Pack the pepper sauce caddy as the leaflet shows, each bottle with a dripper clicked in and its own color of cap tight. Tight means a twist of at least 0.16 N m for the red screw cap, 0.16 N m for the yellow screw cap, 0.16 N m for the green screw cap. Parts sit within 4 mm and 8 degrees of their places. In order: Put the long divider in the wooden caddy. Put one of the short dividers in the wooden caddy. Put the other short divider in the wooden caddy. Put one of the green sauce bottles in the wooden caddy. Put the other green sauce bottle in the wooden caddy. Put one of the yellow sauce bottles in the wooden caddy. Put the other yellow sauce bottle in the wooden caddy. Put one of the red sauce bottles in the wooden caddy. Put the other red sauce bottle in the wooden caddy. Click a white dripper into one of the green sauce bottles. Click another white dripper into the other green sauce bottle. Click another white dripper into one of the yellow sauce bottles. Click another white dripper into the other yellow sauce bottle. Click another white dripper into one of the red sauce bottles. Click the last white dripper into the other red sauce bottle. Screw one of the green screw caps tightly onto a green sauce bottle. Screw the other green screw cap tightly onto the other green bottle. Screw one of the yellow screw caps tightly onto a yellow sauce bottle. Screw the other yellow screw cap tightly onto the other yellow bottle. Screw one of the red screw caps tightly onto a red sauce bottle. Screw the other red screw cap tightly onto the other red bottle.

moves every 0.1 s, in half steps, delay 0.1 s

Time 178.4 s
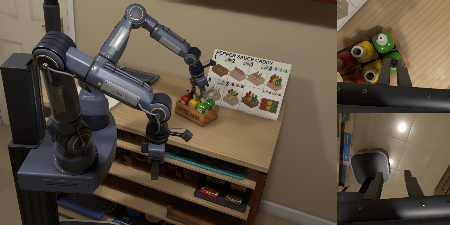C530 R502682468500600500499500400040e431591474 L559704644536593510528500404018e470612649

hold
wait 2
L496472503
L488448510499498502500
L456456538498484504500
L422486568497468505500
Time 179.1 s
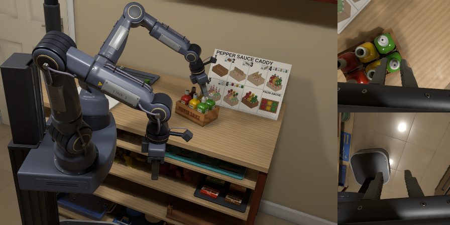C530 R502682468500600500499500400040e431591474 L558699645536593510528500404024e467610649

L400506588496460507500
L397512589496460507500
L395516589495458509500e447482502
L397516586495460509500e453486503
L394516582495460506500e458486498
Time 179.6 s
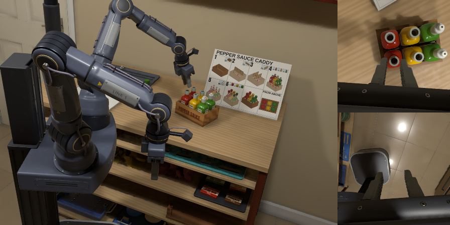C530 R502682468500600500499500400040e431591474 L535700665526595518557499418024e453603648

L391514583495460506500e460486495
L389516580495460506500
L392516577493460505500
L388516577493460505500
L390514573494462503500
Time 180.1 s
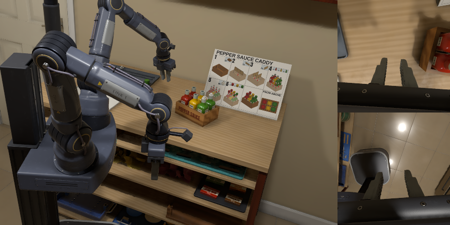C530 R502682468500600500499500400040e431591474 L508704686514597519582499443024e443600647

L383514572494460503500
L385514569494460503500
L384514566492460503500
L385516564492460503500
L384516562492462503500
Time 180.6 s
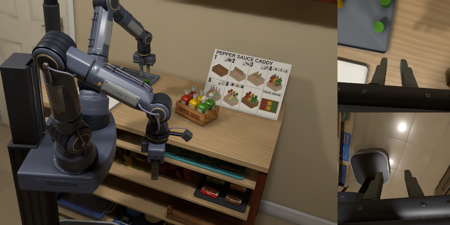C530 R502682468500600500499500400040e431591474 L479708705505599516597499476024e438600648

L382514562493462501500e479518527
L382514558493460501500e474522532
L378514556493460501500
L379516554491460500500
L380514553492460498500
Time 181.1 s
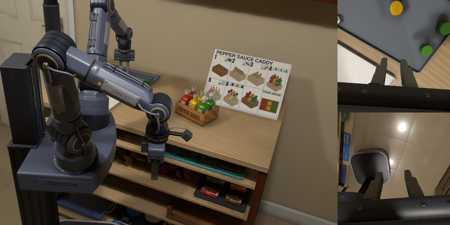C530 R502682468500600500499500400040e431591474 L449712720500600509599499510024e433605656

L382514549495460497500
L380516548494460499500
L381520546492460498500
L393528541492464498500
L430540527496476498500
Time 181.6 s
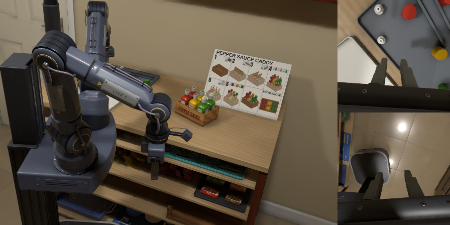C530 R502682468500600500499500400040e431591474 L419717733500600502589500545024e425616667

L470548509e479536523
L495532502
L501510498
hold
hold
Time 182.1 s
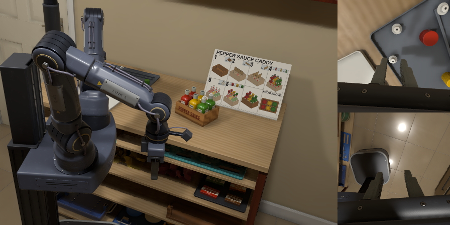C530 R502682468500600500499500400040e431591474 L409725737500600500584500554024e420624672

hold
hold
hold
L502498496
hold
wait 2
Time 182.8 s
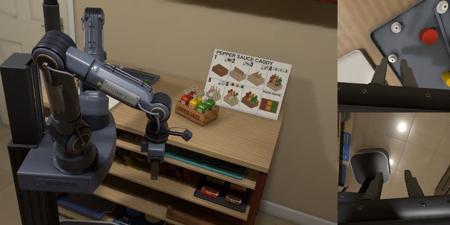C530 R502682468500600500499500400040e431591474 L410725737500600500584500554024e420624672

L504518488
L510538480
L509550482
L504546493
L498530499
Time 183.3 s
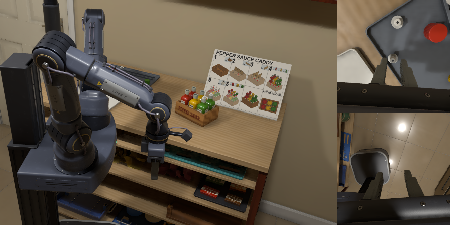C530 R502682468500600500499500400040e431591474 L412733734500600500584500554024e421626673

hold
L498498499
L499496497500500500476
hold
hold
hold
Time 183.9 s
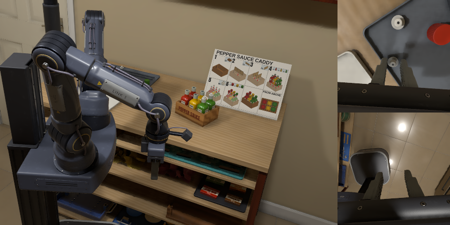C530 R502682468500600500499500400040e431591474 L411736734500600500584500554024e421628674

hold
hold
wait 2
L499470497
L507442495502502501500
L541428485502512501500
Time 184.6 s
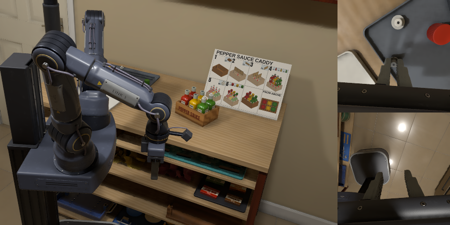C530 R502682469500600500499500400040e431591474 L412734734500600500584500554011e421627674

L582436473500522500500
L612450463498530499500
L623462458498534499500
L624470456500534500500e532466469
L622470456500534500500
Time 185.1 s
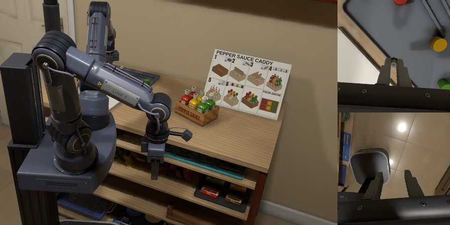C530 R502682468500600500499500400040e431591474 L432720728500600500593500536011e430614665

L623470454500534500500
L624470452500534500500
L623470449500534500500
L620470447498532499500
L619472445498532499500
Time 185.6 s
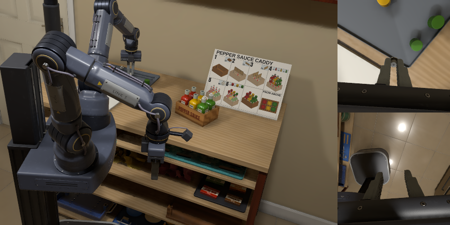C530 R502682468500600500499500400040e431591474 L464712716500600501600500507011e438608658

L620470443500534500500
L618470442500534500500
L615470440501532498500e528504499
L616472437499534497500
L614472438498532499500
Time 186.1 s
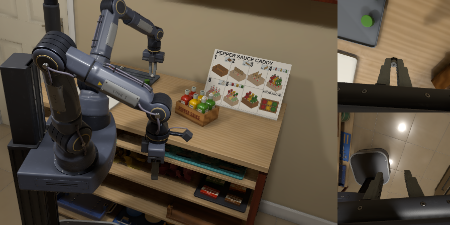C530 R502682468500600500499500400040e431591474 L495705701500600500597500477011e446607655

L615472436500534500500
L612470432500532500500
L611470429501534498500
L609470428501534498500
L608470428500534500500
